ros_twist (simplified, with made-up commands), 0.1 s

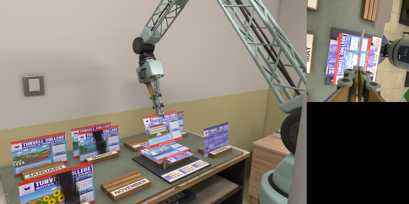R 645 48 244, -40 0 -92, -92 0 40, 0. Camera -147 731 498, 76 -62 -20, -63 -78 2

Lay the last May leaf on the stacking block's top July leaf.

twist: {linear: {x: -0.110, y: -0.003, z: -0.065}, angular: {x: -0.04, y: 0.12, z: 0.00}}
gripper: {position: 0.000}
